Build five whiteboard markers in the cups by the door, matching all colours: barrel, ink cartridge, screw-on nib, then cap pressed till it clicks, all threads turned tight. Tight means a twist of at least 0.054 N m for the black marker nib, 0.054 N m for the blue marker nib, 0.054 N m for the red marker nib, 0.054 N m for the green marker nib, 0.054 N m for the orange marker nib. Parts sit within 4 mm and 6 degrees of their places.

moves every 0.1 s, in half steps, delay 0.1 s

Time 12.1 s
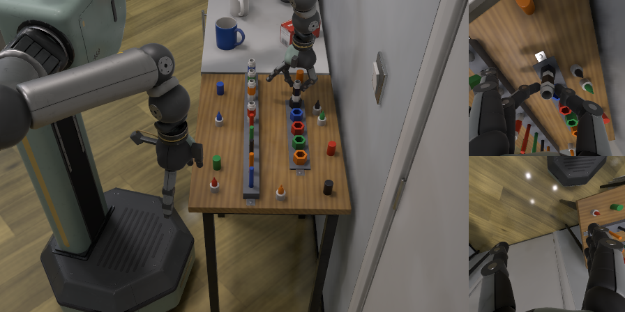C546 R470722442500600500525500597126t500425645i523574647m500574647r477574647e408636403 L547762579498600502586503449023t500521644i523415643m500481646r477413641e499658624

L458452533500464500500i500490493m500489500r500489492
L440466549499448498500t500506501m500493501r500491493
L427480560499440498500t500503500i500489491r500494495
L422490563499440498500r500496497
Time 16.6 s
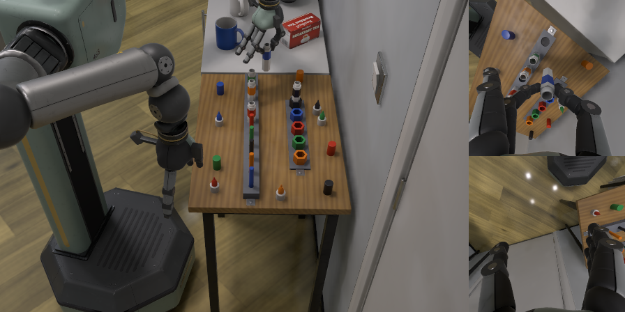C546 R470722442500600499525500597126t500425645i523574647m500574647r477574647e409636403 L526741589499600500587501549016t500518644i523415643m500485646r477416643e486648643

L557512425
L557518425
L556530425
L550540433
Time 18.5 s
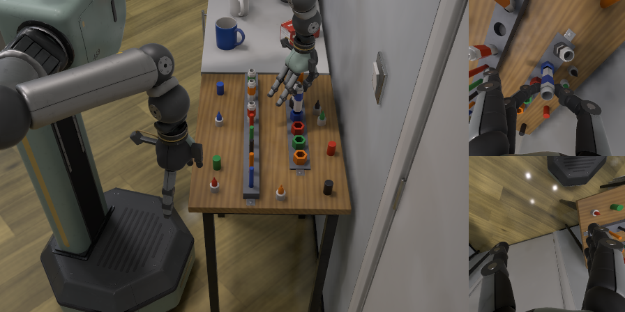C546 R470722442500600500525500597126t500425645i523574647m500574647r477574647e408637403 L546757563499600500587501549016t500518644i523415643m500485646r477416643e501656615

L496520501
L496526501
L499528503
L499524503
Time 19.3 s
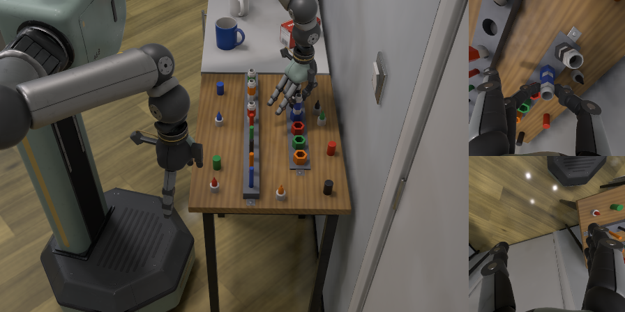C546 R470722442500600500525500597126t500425645i523574647m500574647r477574647e408637403 L546766563499600500587501549016t500518644i523415643m500485646r477416643e502661614

hold
Lt500491497i500498499m500514495r500498499
L499498503t500501500i500499500m500501500r500499500
L499496503m500499500
L498496501t500501500
L498496501
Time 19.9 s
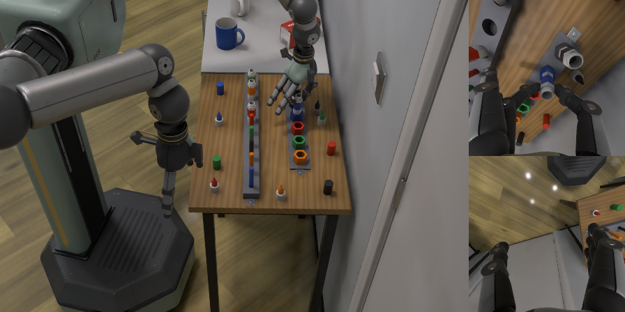C546 R470722442500600500525500597126t500425645i523574647m500574647r477574647e408637403 L546765563499600500587501549019t500520644i523415643m500483647r477416643e502661614

L498492501t500501500m500499500
L498476501t500505500i500496498m500494500r500496498
L495460504t500511500i500490493m500489500r500489493
L478452518t500512500m500487500r500488491
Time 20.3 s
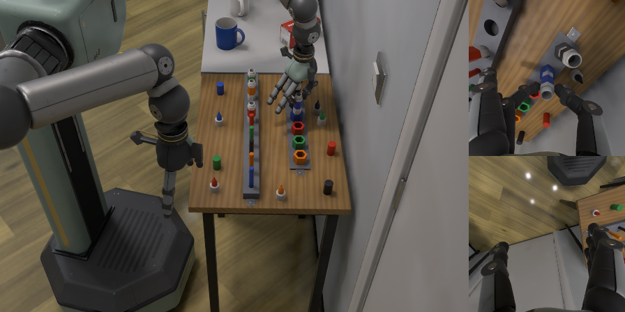C546 R470722442500600500525500597126t500425645i523574647m500574647r477574647e408637403 L546762563499600500587501549025t500522645i523413641m500480646r477413641e502658615

L459454536t500508500i500488491m500491500r500492494
L440468553m500496500
L426482564r500490492
L422490570i500494494r500490491e458490579
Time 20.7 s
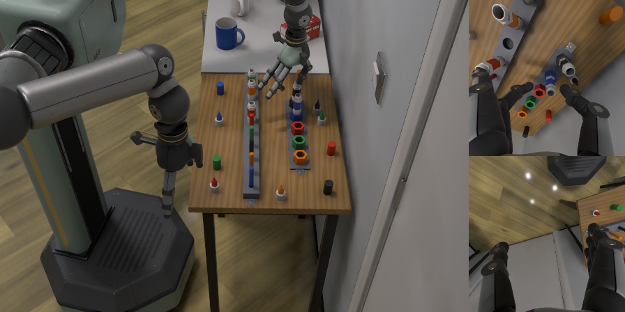C546 R470722441500600500525500597126t500425645i523574647m500574647r477574647e408637403 L536754572499600499587501549044t500531645i523402634m500470647r477407637e495655631

L424494569502500499500r500491493e455494576
L421498568i500496497r500496496
L424502565r500496496
L440508553500500500500r500498498
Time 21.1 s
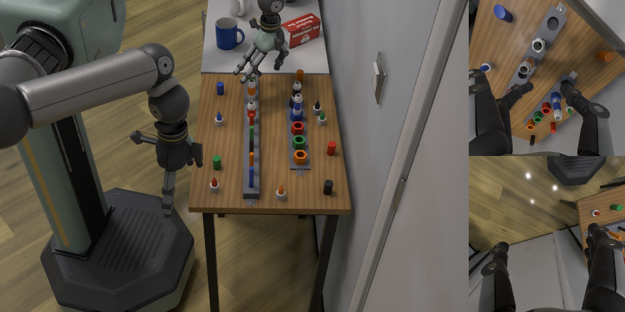C546 R470722442500600500525500597126t500425645i523574647m500574647r477574647e408637403 L520753587500600500587500549044t500532645i523400632m500470647r477399631e484655648

L455514538
L473514521
L487512511
hold
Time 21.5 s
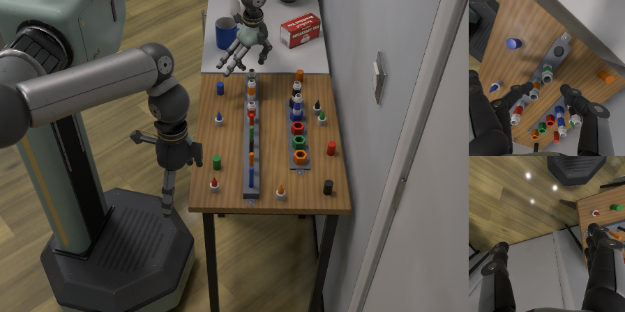C546 R470722442500600499525500597126t500425645i523574647m500574647r477574647e409637403 L512756594500600500587500549044t500532645i523397629m500470647r477397629e479659655

hold
hold
hold
hold
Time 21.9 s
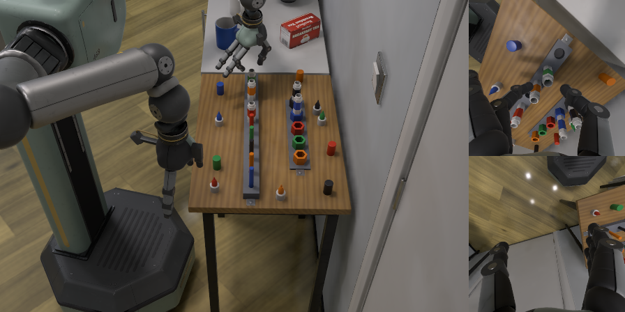C546 R470722442500600500525500597126t500425645i523574647m500574647r477574647e409637403 L511757594500600500587500549044t500532645i523397629m500470647r477397629e479659654

hold
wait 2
L500514500t500498500m500503500
L501528502t500494500m500506500
L501534502t500491500m500509500
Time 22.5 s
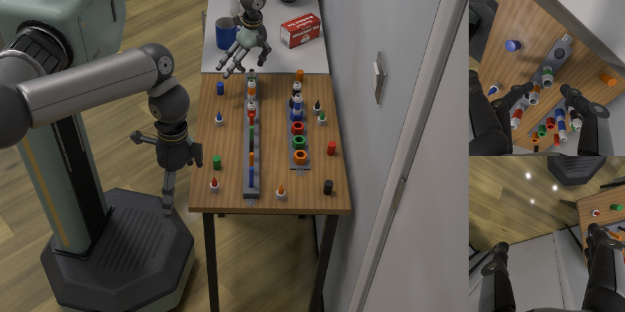C546 R470722442501600500525500597126t500425645i523574647m500574647r477574647e409637403 L512760595500600500587500549041t500530645i523397629m500472647r477397629e480660654

L500532500t500489500m500511500
L498526501t500489500m500511500
L496518501t500497500i500501501m500505499r500501501e506500494
Lt500491497i500505504m500513495r500505504e506496492
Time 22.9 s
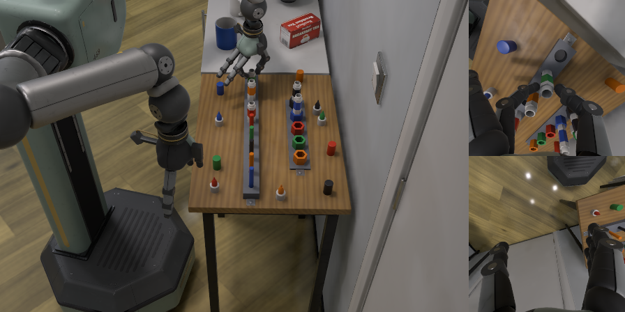C546 R470722442500600499525500597126t500425645i523574647m500574647r477574647e409636403 L512766595500600500587500549020t500520645i523397629m500482647r477397629e481662653

Lt500497499i500501501m500506498r500501501
Lt500490497i500504503m500515495r500504503
Lt500484494i500506505m500524490r500506505
Lt500482492m500527487
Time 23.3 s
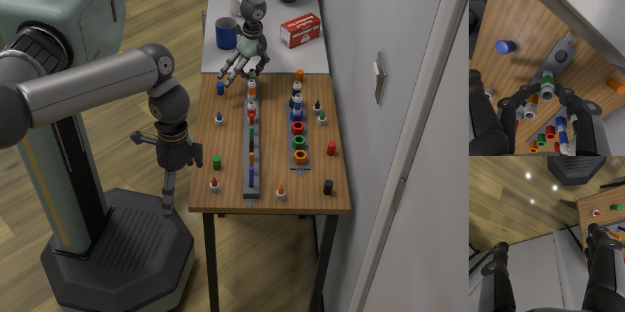C546 R470722442500600500525500597126t500425645i523574647m500574647r477574647e409637403 L512766595500600500587500549016t500519644i523401632m500485646r477401632e481661653

Li500506505r500506505
Lt500482493i500507505r500507505
L498488501i500507504r500507504
L498474501i500507504r500507504
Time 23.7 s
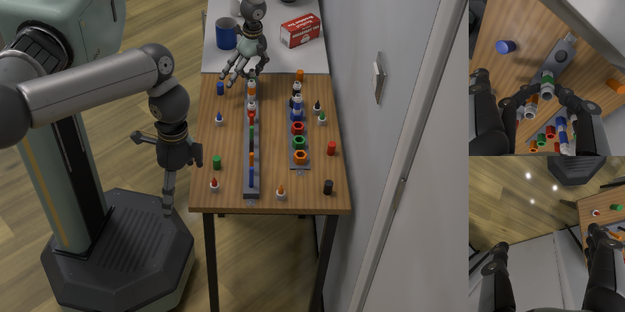C546 R470722442500600500525500597126t500425645i523574647m500574647r477574647e409637403 L512765595500600500587500549016t500518644i523410639m500485646r477410639e481661653

L497460499i500507504r500507504
L499446498i500507504r500507504
L504424492i500507504r500507504
L510408480
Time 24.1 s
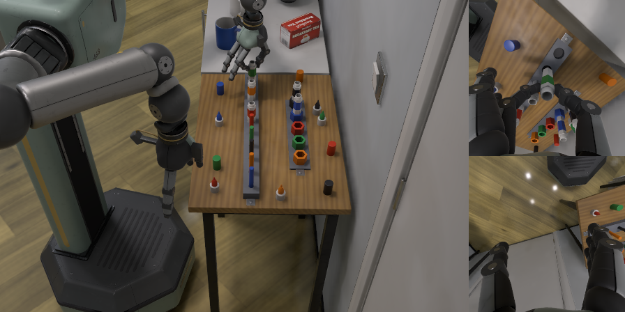C546 R470722442500600499525500597126t500425645i523574647m500574647r477574647e409637403 L512753594500600500587500549016t500518644i523417643m500485646r477417643e479657654

L520412458i500504502m500526488r500504502e519440460
L532430437e533428434
L546454420
L549478411
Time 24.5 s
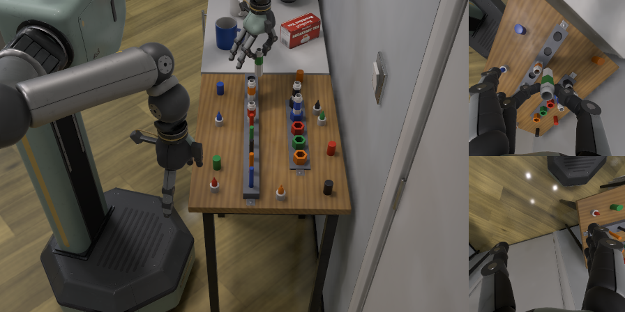C546 R470722442500600499525500597126t500425645i523574647m500574647r477574647e409637403 L519738581500600500587500549016t500518644i523421645m500485646r477421645e485645642

L549494406
L552500407
L551506410
L550510408
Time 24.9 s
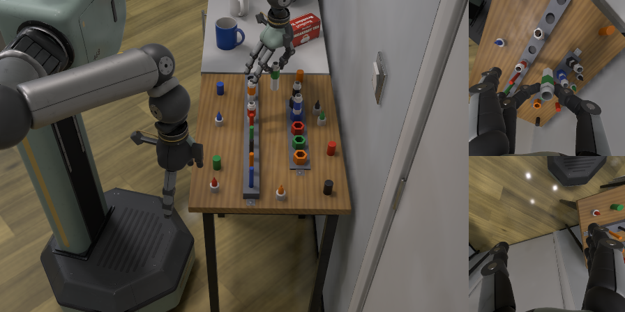C546 R470722442500600499525500597126t500425645i523574647m500574647r477574647e409637403 L531738561499600500587500549016t500518644i523421645m500485646r477421645e496644621

L546516409e531508395
L547524413
L547540418
L541552426
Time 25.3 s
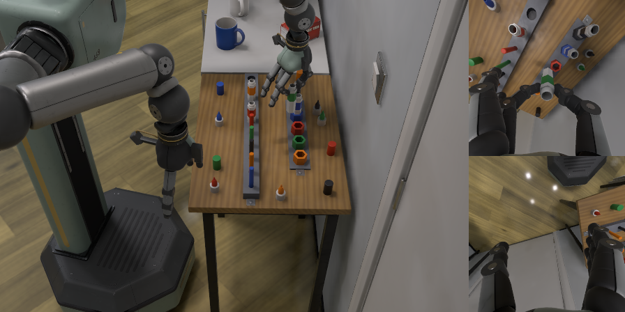C546 R470722441501600500525500597126t500425645i523574647m500574647r477574647e408637403 L541744541499600500587501548016t500518644i523421645m500485646r477421645e501647599

L528556449
L515552474
L504534494
L500518500
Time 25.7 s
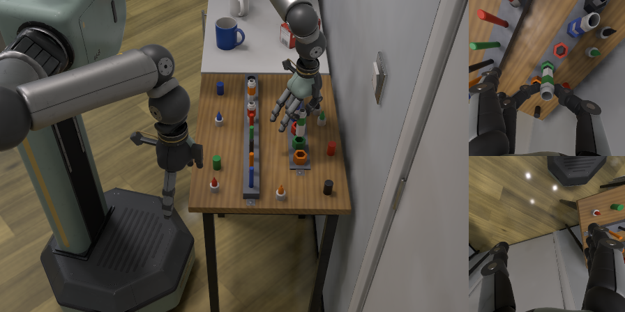C546 R470722441500600500525500597126t500425645i523574647m500574647r477574647e408637403 L546755533499600500587500548016t500518644i523421645m500485646r477421645e503655588

hold
hold
L499498503
hold
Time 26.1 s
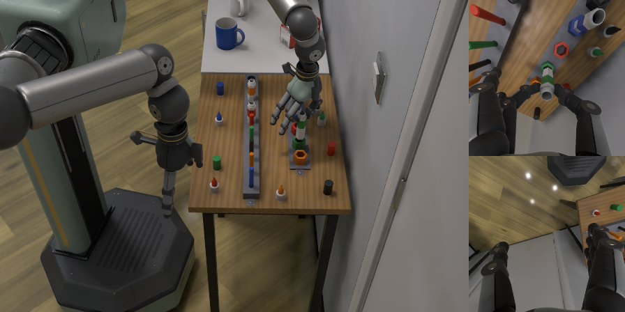C546 R470722441501600500525500597126t500425645i523574647m500574647r477574647e408637403 L546756533500600500587500548016t500518644i523421645m500485646r477421645e504656588

hold
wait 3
L497502505499498503500
L497506505
L497510505499500503500
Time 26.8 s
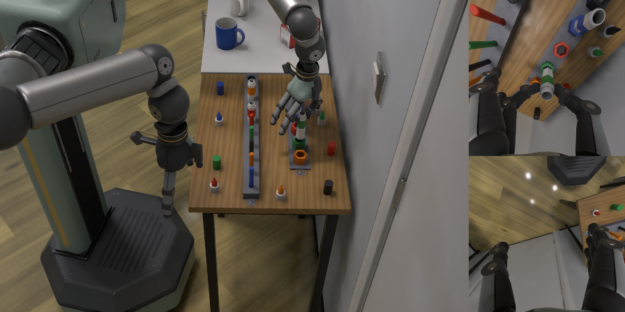C546 R470722441501600500525500597126t500425645i523574647m500574647r477574647e408637403 L546756533499600500587501549016t500518644i523421645m500485646r477421645e504656589

L499512503
L499520503
L499526503
L497526503
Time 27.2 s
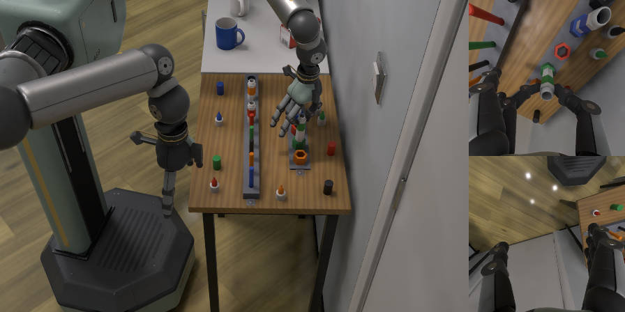C546 R470722441500600500525500597126t500425645i523574647m500574647r477574647e408637403 L546760534498600499587502549016t500518644i523421645m500485646r477421645e504658588

L499522503
L499516503
L498510501
L498504501
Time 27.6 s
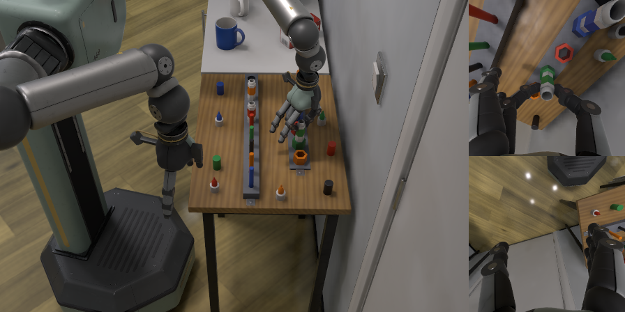C546 R470722441500600500525500597126t500425645i523574647m500574647r477574647e408637403 L546765534498600499587502549016t500518644i523421645m500485646r477421645e504662587

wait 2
Lt500491497m500514495
L497498503t500499500m500501500
L497496503t500501500m500499500
L499496503
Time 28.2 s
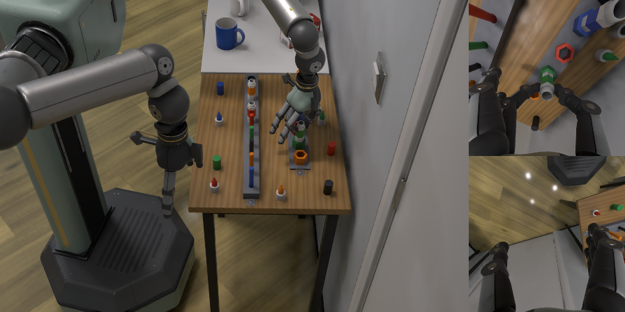C546 R470722441501600500525500597126t500425645i523574647m500574647r477574647e408637403 L546765534498600499587502549018t500519645i523421645m500483647r477421645e504662588

L499496503t500501499m500500499
L499492503t500501499m500500499
L499478503t500505500i500498499m500496500r500498499
L495462504t500510500i500488493m500490500r500488493
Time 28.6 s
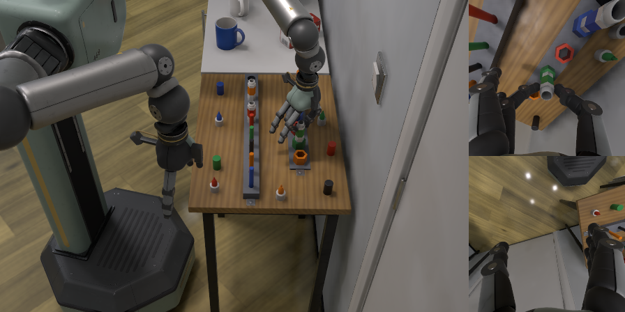C546 R470722441500600500525500597126t500425645i523574647m500574647r477574647e408637403 L546765534498600499587502549021t500520644i523421645m500482646r477421645e504662588

L481452513t500512501i500484490m500487501r500485491
L465450522t500509500i500483489m500491500r500484490
L445464537t500505500i500488491m500495500r500486490
L429480546t500502500i500491494
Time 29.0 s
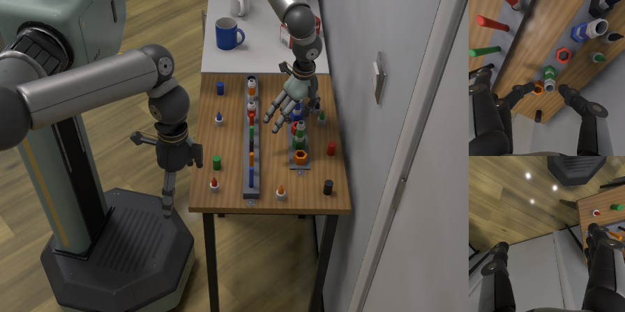C546 R470722441500600500525500597126t500425645i523574647m500574647r477574647e408637403 L541755537498600499587502549042t500531645i523405635m500471647r477406636e503654597

L422492551502500499500i500494495r500494495
L420496551
L419502549500500500500r500498498
L424506546500500500500i500499499e486498555
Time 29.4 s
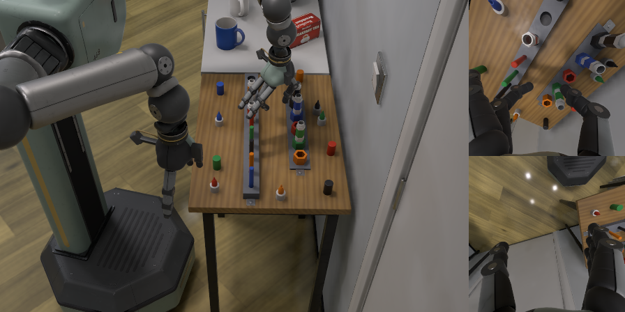C546 R470722442500600500525500597126t500425645i523574647m500574647r477574647e408637403 L524753547499600500587501549044t500532645i523398630m500470646r477399630e501653613

L435510540
L453512530500500500500
L472512517
L486510509
